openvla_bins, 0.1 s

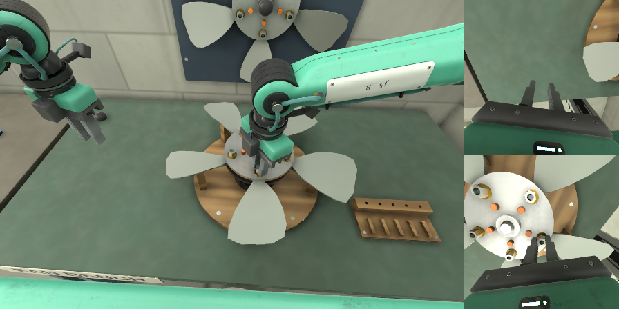R 65 29 497, 0 64 77, 50 67 -55, 16. L -303 -40 459, 0 64 77, 94 26 -22, 26. Base. Head 3 50. Camera 532, 0 -64 -77

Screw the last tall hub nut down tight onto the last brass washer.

128 128 128 128 128 128 72 128 128 128 128 128 128 61 128 128 128 128 128
